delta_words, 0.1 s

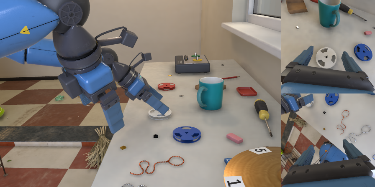R -92 198 464, 7 90 42, 62 29 -73, 94. L 44 313 763, 71 70 8, 11 0 -99, 94. Base. Camera 355, -2 34 94, 100 7 0

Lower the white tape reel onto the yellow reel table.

R right 0 L down 10 away 1
